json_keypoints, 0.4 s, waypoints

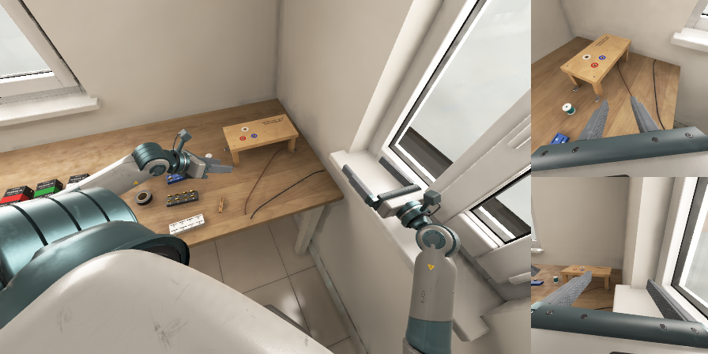R 645 19 999, 61 79 -7, 78 -62 -8, 128. L 463 443 912, 72 -17 -67, -11 -99 13, 52. Camera 117 43 1490, 52 33 -79, 54 -84 0
{"right": {"points": [571.3, -75.6, 1007.6, 587.0, 64.4, 1004.9, 702.8, -26.9, 992.6]}, "left": {"points": [376.3, 463.5, 993.3, 458.6, 407.8, 917.1, 466.6, 478.3, 907.7]}}

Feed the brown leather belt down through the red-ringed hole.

{"right": {"points": [570.9, -76.0, 1007.5, 586.5, 64.1, 1005.1, 702.4, -27.1, 992.9]}, "left": {"points": [457.1, 418.5, 973.8, 526.3, 377.8, 879.5, 527.0, 439.0, 873.6]}}
